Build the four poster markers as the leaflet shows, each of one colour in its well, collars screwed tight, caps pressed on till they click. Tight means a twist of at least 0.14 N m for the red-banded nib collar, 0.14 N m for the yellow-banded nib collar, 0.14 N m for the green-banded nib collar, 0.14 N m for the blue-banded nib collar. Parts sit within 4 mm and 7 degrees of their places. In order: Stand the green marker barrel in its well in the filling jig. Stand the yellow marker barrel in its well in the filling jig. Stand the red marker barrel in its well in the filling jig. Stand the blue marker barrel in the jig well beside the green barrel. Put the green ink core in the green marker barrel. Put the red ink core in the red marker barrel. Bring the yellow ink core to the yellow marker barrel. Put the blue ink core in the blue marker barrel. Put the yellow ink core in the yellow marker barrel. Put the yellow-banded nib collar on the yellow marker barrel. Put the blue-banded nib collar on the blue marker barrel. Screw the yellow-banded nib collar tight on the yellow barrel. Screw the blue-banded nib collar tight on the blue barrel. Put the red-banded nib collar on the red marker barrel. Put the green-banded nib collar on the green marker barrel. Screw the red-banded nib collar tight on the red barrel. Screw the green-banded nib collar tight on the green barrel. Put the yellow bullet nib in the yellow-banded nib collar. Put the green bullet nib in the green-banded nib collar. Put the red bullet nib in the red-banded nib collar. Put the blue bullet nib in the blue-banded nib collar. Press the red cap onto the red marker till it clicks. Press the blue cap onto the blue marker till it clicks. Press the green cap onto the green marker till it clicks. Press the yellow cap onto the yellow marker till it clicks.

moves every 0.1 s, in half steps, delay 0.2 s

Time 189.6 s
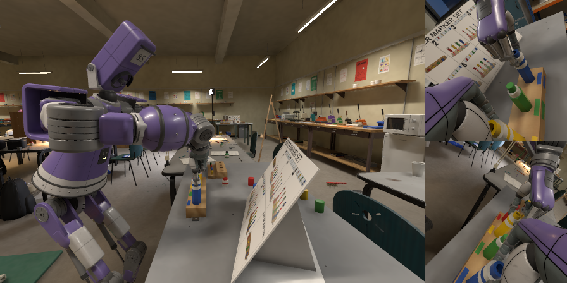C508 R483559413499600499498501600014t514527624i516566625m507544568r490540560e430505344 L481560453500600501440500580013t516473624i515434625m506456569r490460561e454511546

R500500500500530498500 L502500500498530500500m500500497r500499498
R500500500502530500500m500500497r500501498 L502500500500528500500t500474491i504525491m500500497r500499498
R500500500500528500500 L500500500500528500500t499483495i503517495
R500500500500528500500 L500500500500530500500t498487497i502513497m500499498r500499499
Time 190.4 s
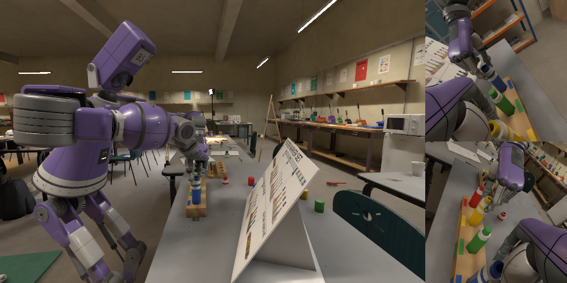C508 R483560413499600500546500589014t515527624i516566625m507544563r490542556e423501339 L482559453500600499486501599014t516474624i515433625m506455562r490458556e454510546

R500500500500530500500 L500500500500530500500
R500500500500530500500 L500500500500528500500e510498486
R500500500500530500500 L500500500500528500500
R502500498500530500500 L500500500500530500500
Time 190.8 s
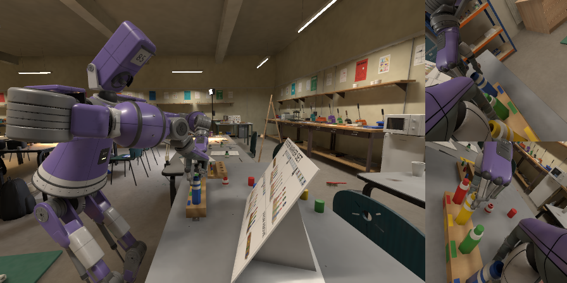C508 R483560413499600500565500576014t514527624i516566625m507544563r490542556e421500338 L482559453500600499508501600014t516474624i515433625m506455562r490457555e456511544

R502500498500530500500 L500500500500530500500t498485496i503515496
R502500498500530500500t507528490m500501500r500501500 L502500498502530500500t497483495i503518494
R500498500500528500500 L502500498502528500500t497480494i504521493
R502498500500522500500 L502500500500522500500t497477492i504524491
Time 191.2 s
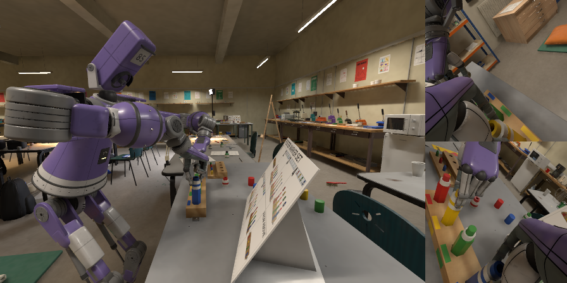C508 R483560413499600500580500560013t512527624i516566625m507544563r490542556e421500337 L482559453500600499529501596014t517473624i515433626m506455562r490457555e458511541

R502500500500514498500 L500500500500514500500t497474491i504526490
R500500498498512498500t509528490 L500500500500510500500t497472489i505529488
R500500498500510500500e505496505 L502500500500510500500
R500500500500498500500t510528490 L500500500500500500500
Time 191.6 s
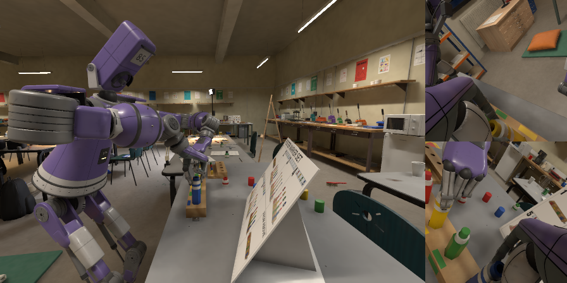C508 R483560413500600500588500547014t512527624i517566625m507545563r490543556e422501338 L482559453500600499544501590013t518473624i515433625m506455562r490457555e460512537

Li502529488
L500500500
hold
Rt510529490 Lt504474491i495520491
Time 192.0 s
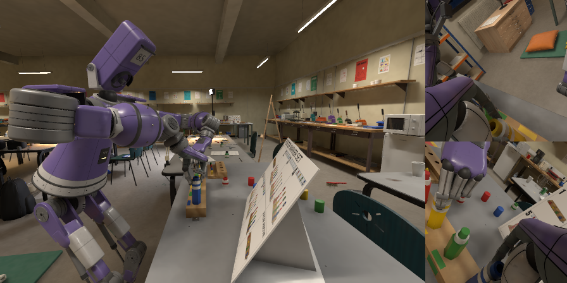C508 R483560413500600500588500547014t513527624i517566625m507545563r490543556e422500338 L482559453500600499545501589011t516471624i522435625m506455562r490457555e460512537

hold
hold
Lt506477491i495516493
hold
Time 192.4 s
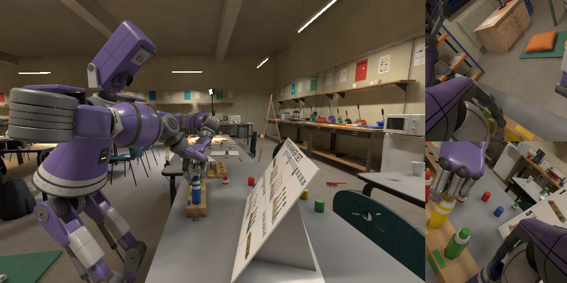C508 R483559413500600500588500547014t513527624i517566625m507545563r490543556e422500338 L481560454500600500545500589000t512466622i524446622m506455562r490457555e460512538

Rt511529489 L506500497500500498500t503478491i498518492
L514498500500498498500t500485494i502517492
Lt500485494i503518491
Lt499485493i502519490
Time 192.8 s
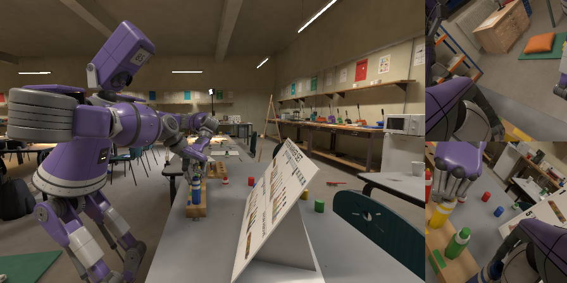C508 R483559413500600500588500547014t513527624i517567625m507545563r490543556e422500338 L479560454499600500546500589000t518455619i518449622m506455562r490457555e460513538

Lt500484493i503520490
hold
Lt500484492
Lt500483491
L515500491t500487493i503516492m500500501r500500501
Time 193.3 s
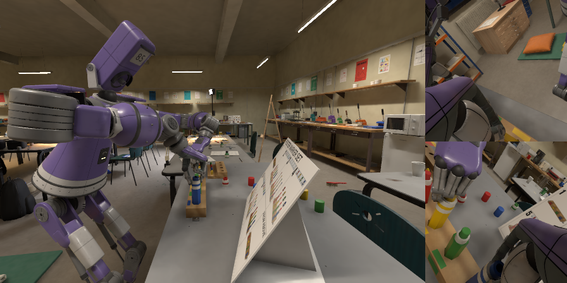C508 R483559413500600500588500547014t514527624i517567625m507545563r490543556e422500338 L479560455498600500546500589000t518455621i518448623m506455562r490457555e460512538

Rt511528489i503472489 L516500487497496496500t498503499i500500499m500500502r500502505
L520498485497474494500t498521502i499482503m500501507r500502508
L524498486499436494500t497528503i498473504m500501510r500500507
L522494488499432496500t497527503i496468505r500501506
L522494486497462496500t499511501i496465505m500500505
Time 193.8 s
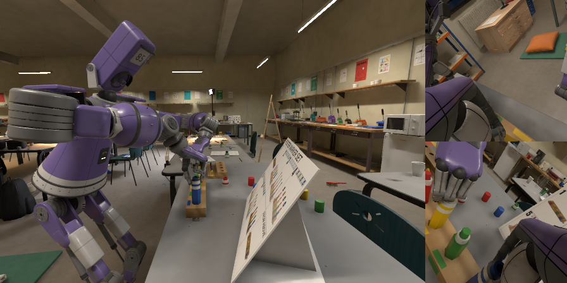C508 R483559413500600500588500547014t515527624i515567625m507545563r490543556e422500338 L479560454498600501540500592000t518461621i518450621m506456565r490459560e459513539

L522496486t500501500i496465503
Lt500497500i498493499
R500500500 Li500507500
Li500511500
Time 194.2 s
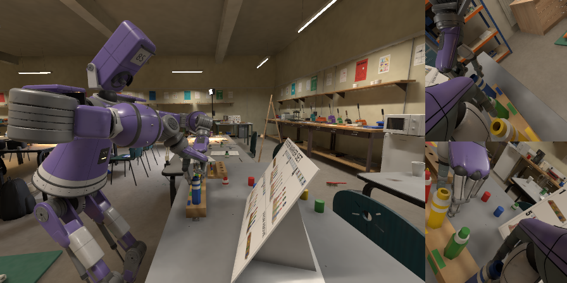C508 R483560413500600500588500547014t517526624i516566625m507545563r490543556e422500338 L482559452500600500510500600033t515484623i515415626m506457574r490460566e457511542

Lt500499501
L498502502t500499501i500504500
Lt500499500
Lt500499500
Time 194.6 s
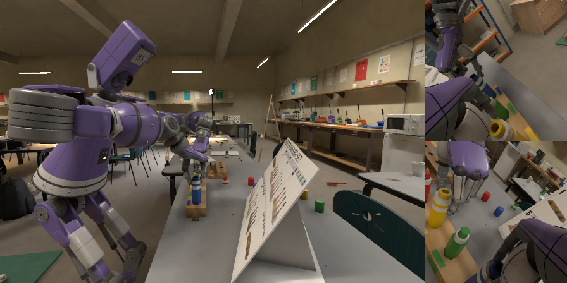C508 R483560413500600500588500547014t517526624i516566625m507545563r490543556e422500338 L482559452500600500510500600027t515482624i515424626m506457574r490460566e457511543

Lt500499500i500501499
hold
Lt500498500i500504500
Lt500496500i500504500
Lt500496500i500504500
Lt500496500i500505500
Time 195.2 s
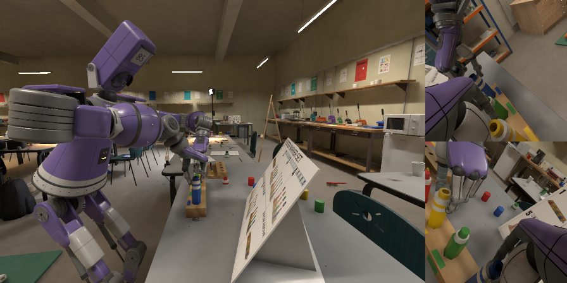C508 R483560413500600500588500547014t517526624i516566625m507545563r490543556e422500338 L482559452500600500510500600024t515480624i515427625m506457574r490460566e456511543

L500500498t500496500
Lt500496500i500505500
L502500500500502500500t500500499i500501500
L502500500500512500500t501490498i502512497m500500499r500500499
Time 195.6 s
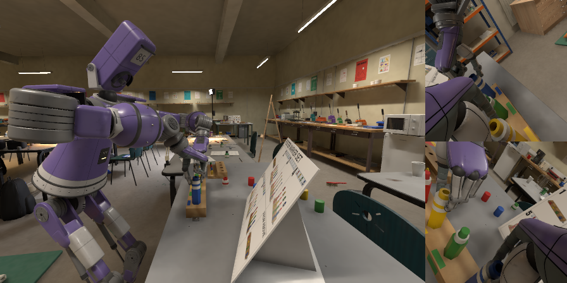C508 R483560413500600500588500547014t517526624i516566625m507545563r490543556e422500338 L482559452500600500510500600017t515476624i515432626m507457574r490460566e457511543

Rt507528490 L500500500500524500500t502478494i504522493m500500497r500500497
L500500498500528500500t503471490i505528489
L500500498500528500500m500500497r500500497e511498484
L500500500500528500500t503471490i497528488m500500497r500500497
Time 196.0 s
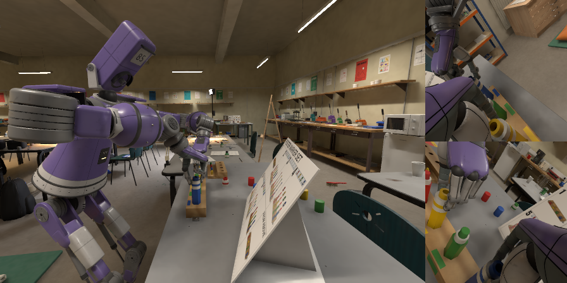C508 R483560413500600500588500547014t517526624i516566625m507545563r490543556e422500338 L482560452500600500519500598014t516475624i516434625m507457573r490460565e457512542

L498498500500530500500t508472490i488526488m500500497r500500497
L498498500500530500500t511472490i489527487m500500497r500500497
L500500500500530500500t514472490i495528487m500500497r500499497
L502500500500528500500i500527488m500500497
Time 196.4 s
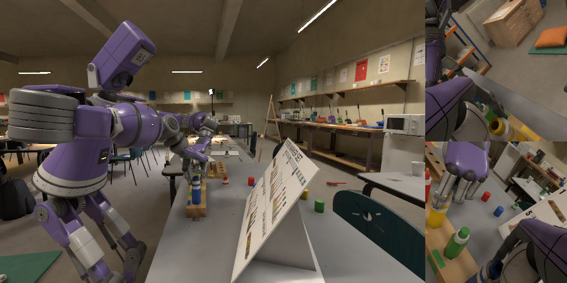C508 R483560413500600500588500547014t517526624i516566625m507545563r490543556e422500338 L482560452500600500539500592011t509472623i526437625m507456569r490460561e460512538

L502500500500528500500t513470489i503526490m500500497r500499498
L502500500500528500500
L500500500502528500500t504469489i502526489m500499498r500499498
L500500500502528500500e512494476
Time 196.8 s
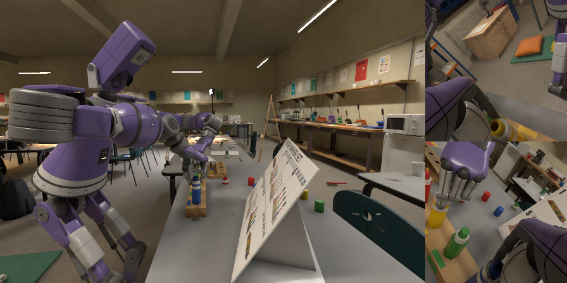C508 R483560413500600500588500547014t517526624i516566625m507545563r490543556e422500338 L482559452500600499559500581014t519475624i518435625m507456565r490459558e462513533

L500500500500530500500t498471490m500499499r499499499
L500500500500530500500
L500500500500528500500
L500500500500528500500
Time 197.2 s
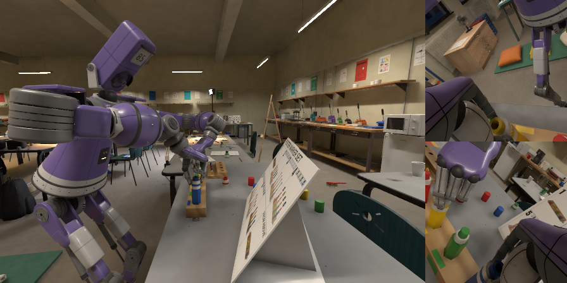C508 R483560413500600500588500547014t517526624i516566625m507545563r490543556e422500338 L482559452500600500575500566013t523473624i515435625m507455563r490458556e465513528

Rt506528490 L500500500502528500500t497472490i505528489
L500500500502528500500
L500500500500528500500t496472490
L500500502500530500500e508490476
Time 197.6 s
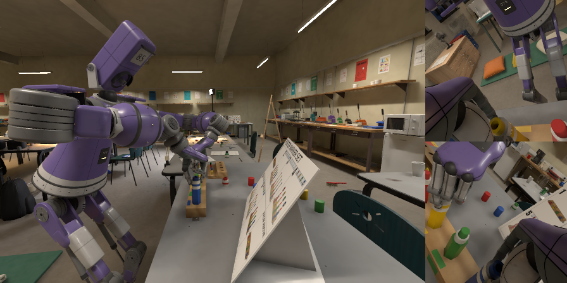C508 R483560413500600500588500547014t517526624i516566625m507545563r490543556e422500338 L482559452500600500588500548013t522473624i515434625m507455563r489457556e467513522

L500500502502530500500t495472490i504529488
L500500502502522500500
L500500500500514500500t494473490
L500500500500512500500
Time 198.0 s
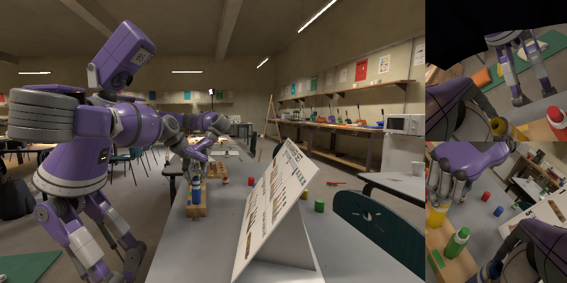C508 R483560413500600500588500547014t516526624i516566625m507545563r490543556e422500338 L482559452500600500596500529013t522473624i515434625m507455563r489457556e469512517

L500500500500512500500t493473490
L500500502500510498500
L500500502500510498500t492473490
L502500500500512500500
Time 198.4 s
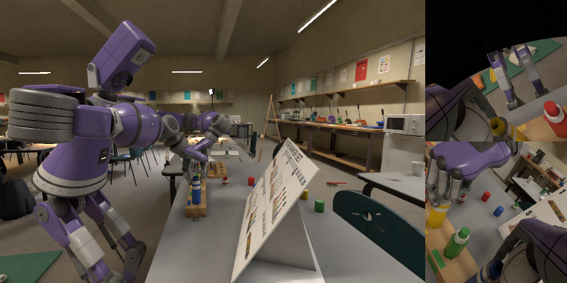C508 R483560413500600500588500547014t516526624i516566625m507545563r490543556e422500338 L482559452500600500598500520013t522473624i515434625m507455563r489457556e469512515

L502500500502512500500t491473490
L502500500502510500500
L500500500500510500500
L500500500500512500500t491473490i506530487
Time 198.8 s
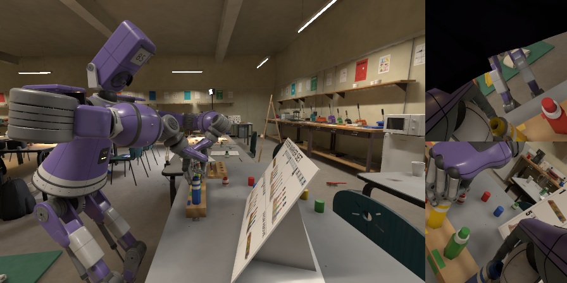C508 R483560413500600500588500547014t516526624i516566625m507545563r490543556e422500338 L482559452500600500599500513013t521473624i515434626m507455563r489457556e470512513

R500500500500500500500 L500500500500496500500
hold
hold
hold
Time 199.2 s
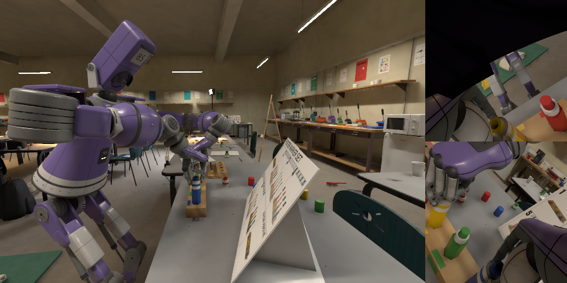C508 R483560413500600500588500547014t516527624i516566625m507545563r490543556e422500338 L482559452500600500599500511013t517473624i515434625m507455563r489457556e470512512

hold
Rt503515496i502485496 Lt499487496i503516495
Rt499500500i500499500 Lt501500500i500500501
Rt500499500i500501500 Lt500501500i500499500
Rt501499500i500501500 Lt500501500i500499500
Rt501499500i500502500 Lt499502500i500499499
Rt501498500i500502500 Lt500502500i500498500
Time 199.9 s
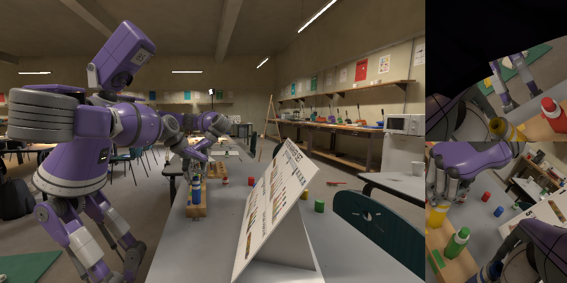C508 R483559413500600500588500547017t515524624i516568626m507545563r490543556e422500338 L482559452500600500599500512015t514474624i514432626m507455563r489457556e470512513

Rt500491500i500508500m500499504r500498504 Lt500508500i500492500m500501504r500501504
Ri499508500m500499506r500499505 Lt501509500i501490500m500502507r501502506
Rt499494500m500500506r500499505 Li500494500m500502507r501502507
Rt499499500m499500506r500499505 Li500498500m500500506r500501505
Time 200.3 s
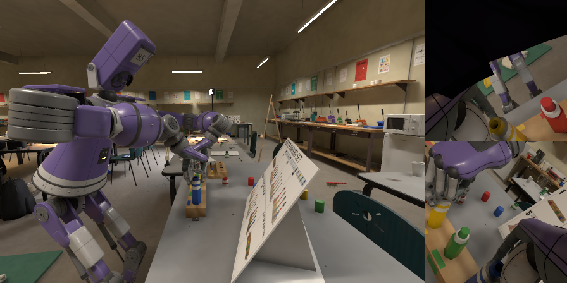C508 R483560413500600500588500547022t516521624i516572626m507545564r490543557e422500338 L482560452500600500599500512020t514477624i514428626m507456564r489458557e470512513

Rm499500505r500499504 Lm500499504r500500504
Rr500499503 Lm500499503
Rm500500502r500499502
Lr500500501
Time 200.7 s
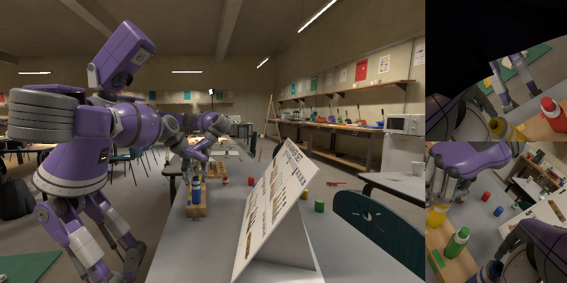C508 R483560413500600500588500547030t515516624i515578626m506544572r490541564e422500338 L482559452500600500599500512030t514484624i515422626m507457572r490460564e470512513

R500486500 L500490500
R500464500 L500474500
R506446485500502500500 L500456500
R515440459500508500500 L500446500e504468499
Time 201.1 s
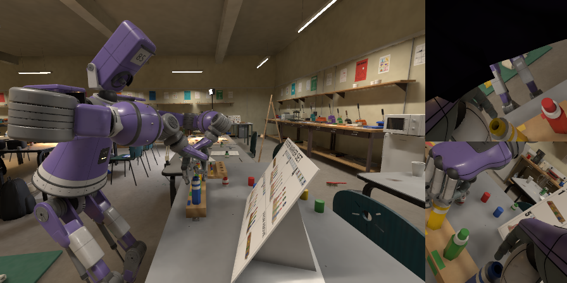C508 R483557413500600500588500547030t515516624i515578626m506544574r490540566e422500338 L482558452500600500599500512030t514484624i515422626m507456574r490460566e470512513

R527454429500512500500 L500446500e506456499
R536478403500514500500 L500454500e506458497
R537500405500514500500 L500472500e502476500
R530510424500510500500 L502486500
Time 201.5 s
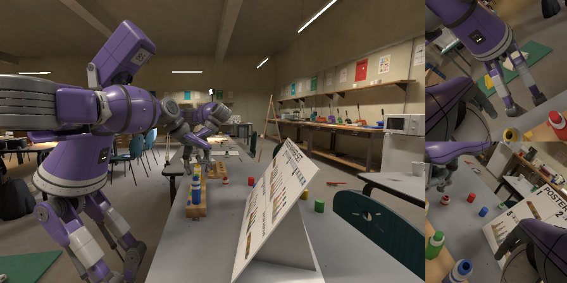C508 R487547402500600500591500541030t515516624i515578626m506544574r490540566e417495335 L482547452500600500599500512030t514484624i515422626m507456574r490460566e470505513

R519514454500506500500
R507508481
hold
hold
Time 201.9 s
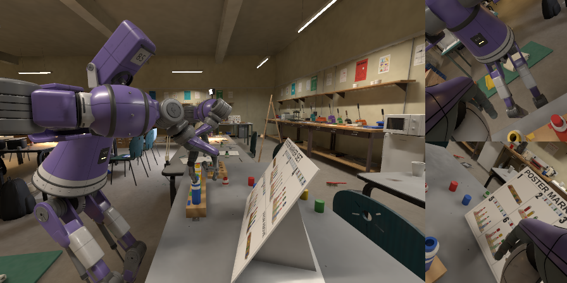C508 R493549388500600501594500535030t515516624i515578626m506544574r490540566e412496332 L482544452500600500599500512030t514484624i515422626m507456574r490460566e471502513

hold
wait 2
L500500498
hold
hold
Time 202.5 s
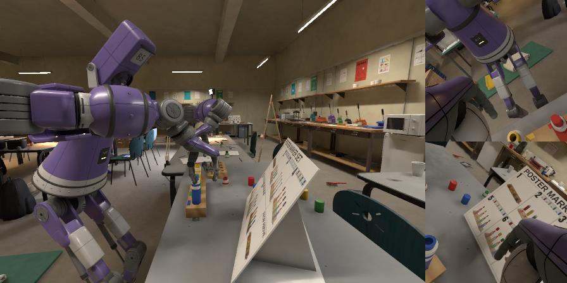C508 R493549388500600500594500535030t515516624i515578626m506544574r490540566e411496332 L482544452500600500599500512030t514484624i515422626m507456574r490460566e471502513

L502500500
hold
B500500501
B502501507
B505503518
